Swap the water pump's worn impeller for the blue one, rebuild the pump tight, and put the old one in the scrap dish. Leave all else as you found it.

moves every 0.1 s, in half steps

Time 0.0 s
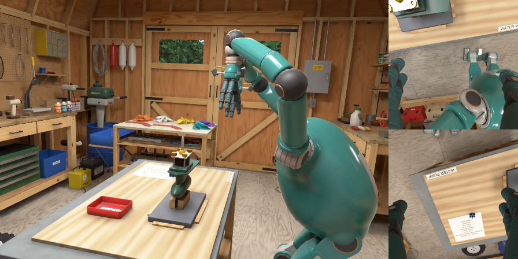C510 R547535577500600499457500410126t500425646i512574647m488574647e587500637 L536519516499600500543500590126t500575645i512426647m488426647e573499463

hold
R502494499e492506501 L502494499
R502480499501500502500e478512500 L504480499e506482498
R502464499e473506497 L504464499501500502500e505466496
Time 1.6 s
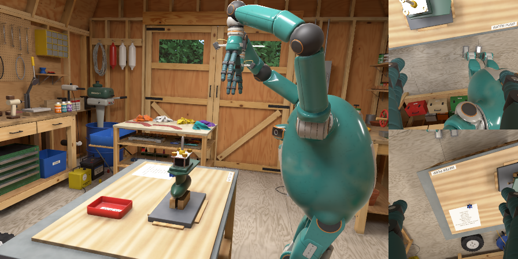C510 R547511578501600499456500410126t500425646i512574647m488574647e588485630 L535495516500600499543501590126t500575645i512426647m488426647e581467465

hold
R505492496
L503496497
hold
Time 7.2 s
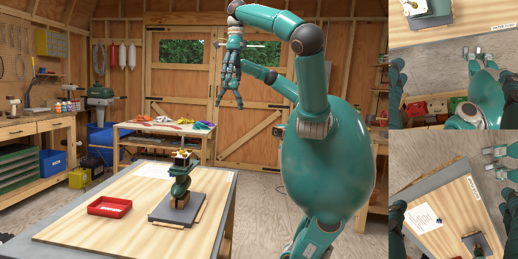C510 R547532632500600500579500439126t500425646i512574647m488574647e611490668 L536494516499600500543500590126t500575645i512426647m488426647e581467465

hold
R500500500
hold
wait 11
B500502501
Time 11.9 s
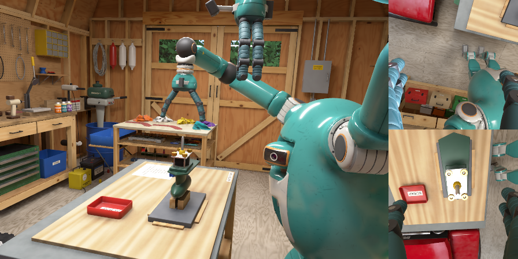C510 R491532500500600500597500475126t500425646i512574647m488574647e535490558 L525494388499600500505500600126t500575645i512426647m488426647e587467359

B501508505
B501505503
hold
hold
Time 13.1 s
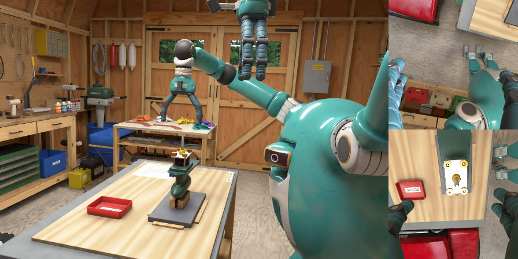C510 R490535495500600500597500476108t500437646i512562647m488562647e533492555 L526494385499600500503501600126t500575645i512426647m488426647e588467357

R499514498t500506500i500489500m500489500
Rt500506500i500489500m500489500
R500500500t500506500i500488500m500488500
Rt500507500i500489500m500489500
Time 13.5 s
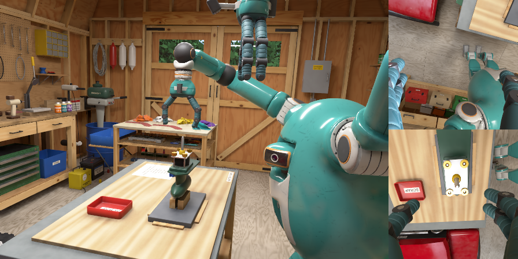C510 R490537495500600500597500476087t500444646i512549647m488549647e533492555 L526494385499600500503501600126t500575645i512426647m488426647e588467357

Rt500508500i500489500m500489500
Rt500509500i500488500m500488500
Rt500509500i500488500m500488500
Rt500509500i500488500m500488500
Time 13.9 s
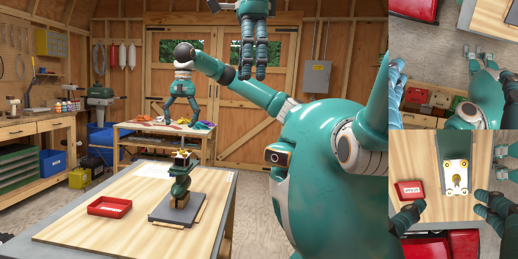C510 R490537495500600500597500476063t500454646i512535647m488535647e533492555 L526494385499600500503500600126t500575645i512426647m488426647e588467357

Rt500509500i500488500m500488500
Rt500511500i500494500m500494500
Rt500512500i500495500m500495500
Rt500512500
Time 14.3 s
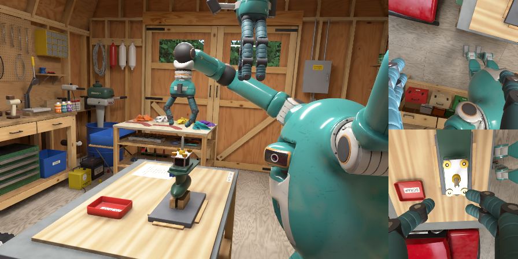C510 R490537495500600500597500476040t500467646i512525647m488525647e533492555 L526494385499600500503500600126t500575645i512426647m488426647e588467357

Rt500508498i500492498m500492498
Rt500503500i500497500m500497500
R503514503t500505500i500497500m500497500
R505530509499498498500
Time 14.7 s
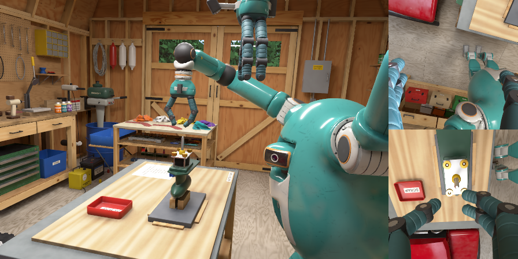C510 R490538495500600500597500476028t500475645i512520646m488520646e533493556 L526494385499600500503500600126t500575645i512426647m488426647e588467357

R506542510t500505500
R506548510t500507497i500494498m500494498
R505554507502500499500t500502500i500500501m500500501
R503558501i500501501m500501501
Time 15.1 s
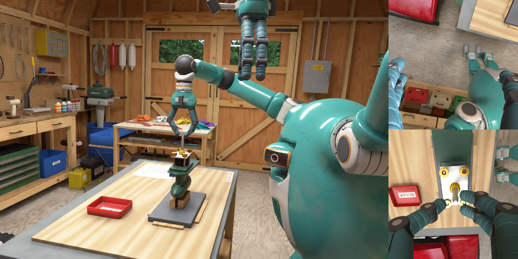C510 R492548497501600500597499477018t500482644i512517646m488517646e532497559 L526494385499600500503500600126t500575645i512426647m488426647e588467357

R499558498
R500556500i500501500m500501500
R500544500
R500532500
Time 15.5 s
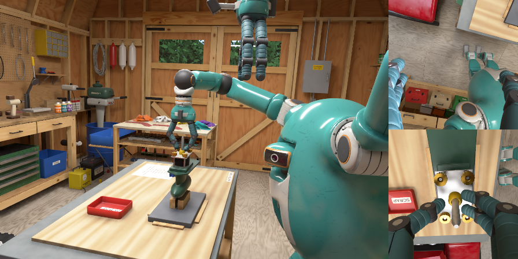C510 R492560497501600501597499477021t500480645i512519647m488519647e531502560 L525494385499600500503500600126t500575645i512426647m488426647e588467357

R500518500
hold
R500500500
hold
Rt500502500i500497500m500497500
Rt500505500i500494500m500494500
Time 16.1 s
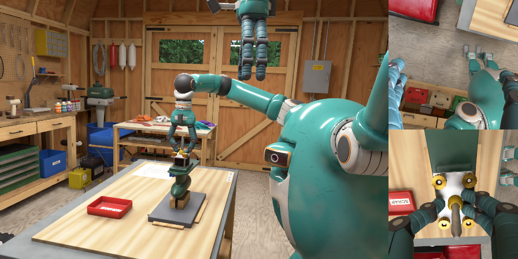C510 R492562497501600501597499477021t500481645i512518647m488518647e531503561 L526494385499600500503500600126t500575645i512426647m488426647e588467357

R497500499498502501500
Rt500505500i500494500m500500499
R496502500t500502499i500497499m500496498
Rt500512495i500490496m500487496
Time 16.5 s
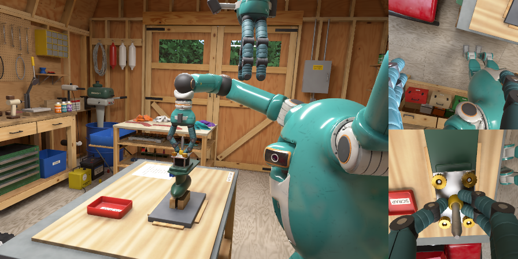C510 R492562497500600500597499476014t500485646i512514647m488518647e531503561 L526493385499600500503501600126t500575645i512426647m488426647e588467357

Rt500520490i500483492m500479492
Rt500524487i500479490m500476490
Ri500482492
Ri500484493m500475489
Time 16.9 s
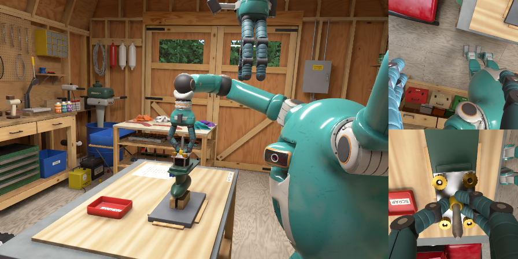C510 R491562497501600500597499476008t500488644i512510645m488517647e531504561 L526494385499600500503501600126t500575645i512426647m488426647e588467357

R497490499i500485493
R499476498
R499458496
R499446498
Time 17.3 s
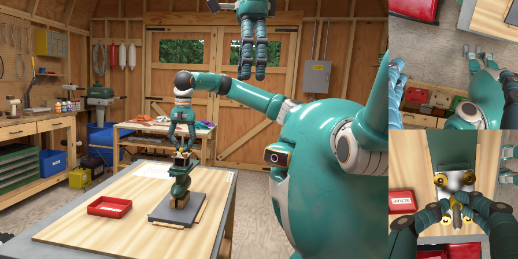C510 R491559497501600500597499476008t500488644i512509645m488517647e531502560 L525493385499600499503501600126t500575645i512426647m488426647e588467357

R499438498
R499434496
R499436496e506470487
R499446498e506472489
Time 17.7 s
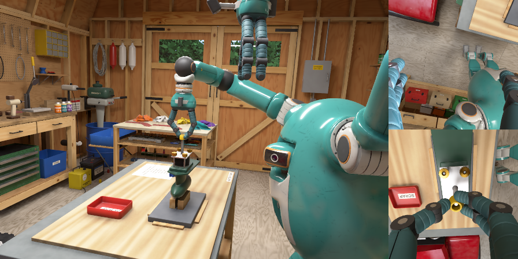C510 R491546497501600500597499476001t500492642i512506644m488514647e532497559 L526493385499600500503501600126t500575645i512426647m488426647e588467357

R499468498t500517491i500487494m500479491e504484494
R498500501i500489495e499498498
Rt500489507i500506504m500507504
Rt500493507i500503504m500503504
